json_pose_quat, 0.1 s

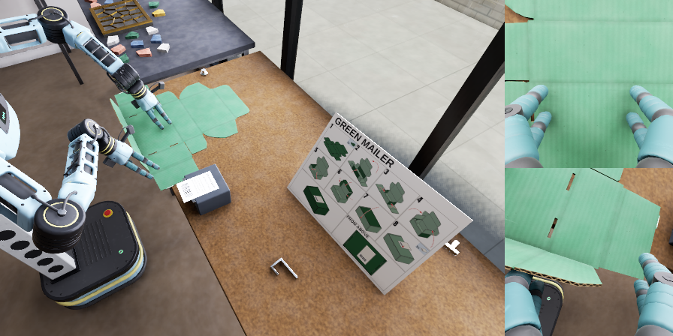R 396 -186 824, 46 -4 -88, 32 -93 20, 112, tips 18 -67 131, 19 66 131, -19 66 131, -19 -66 131. L 538 43 802, 31 0 -95, 0 -100 0, 95, tips 19 56 131, 19 -56 131, -19 -56 131, -19 56 131. Base. Camera 398 -933 1629, 31 53 -79, 86 -51 -1
{"right": {"position": [0.396, -0.186, 0.824], "rotation": [0.063, 0.954, 0.181, 0.232], "gripper": 0.112, "thumb": [0.018, -0.067, 0.131], "index": [0.019, 0.066, 0.131], "middle": [-0.019, 0.066, 0.131], "ring": [-0.019, -0.066, 0.131]}, "left": {"position": [0.538, 0.043, 0.802], "rotation": [0.001, -0.988, 0.000, -0.155], "gripper": 0.095, "thumb": [0.019, 0.056, 0.131], "index": [0.019, -0.056, 0.131], "middle": [-0.019, -0.056, 0.131], "ring": [-0.019, 0.056, 0.131]}, "base": [0.000, 0.000, 0.000]}

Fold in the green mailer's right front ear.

{"right": {"position": [0.388, -0.237, 0.807], "rotation": [0.015, 0.976, 0.037, 0.216], "thumb": [0.018, -0.066, 0.131]}, "left": {"position": [0.537, 0.044, 0.787], "rotation": [0.001, -0.987, -0.001, -0.159], "gripper": 0.096, "middle": [-0.019, -0.054, 0.132], "ring": [-0.019, 0.062, 0.130]}}
